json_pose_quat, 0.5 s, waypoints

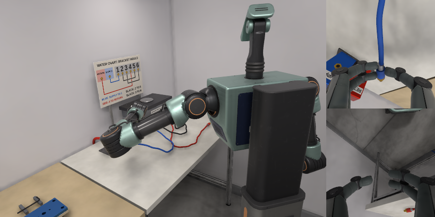R 383 -257 23, 37 -3 -93, 1 100 -3, 30, tips 0 -24 129, 12 23 130, -12 23 131. L 434 482 97, 22 27 -94, -96 23 -16, 11, tips 0 16 130, 12 -12 130, -12 -14 131. Base. Camera -677 495 689, 93 -18 -34, -21 -98 -6
{"right": {"position": [0.383, -0.257, 0.023], "rotation": [0.188, -0.001, 0.982, -0.016], "gripper": 0.030, "thumb": [0.000, -0.024, 0.129], "index": [0.012, 0.023, 0.130], "middle": [-0.012, 0.023, 0.131]}, "left": {"position": [0.434, 0.482, 0.097], "rotation": [0.176, -0.618, 0.765, 0.037], "gripper": 0.011, "thumb": [0.000, 0.016, 0.130], "index": [0.012, -0.012, 0.130], "middle": [-0.012, -0.014, 0.131]}, "base": [0.000, 0.000, 0.000]}

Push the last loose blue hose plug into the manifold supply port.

{"right": {"position": [0.383, -0.258, 0.022], "index": [0.012, 0.023, 0.131]}, "left": {"position": [0.498, 0.448, 0.097], "rotation": [0.189, -0.406, 0.894, 0.009], "gripper": 0.000, "thumb": [0.000, 0.001, 0.120], "index": [0.012, 0.000, 0.124], "middle": [-0.012, -0.002, 0.124]}}
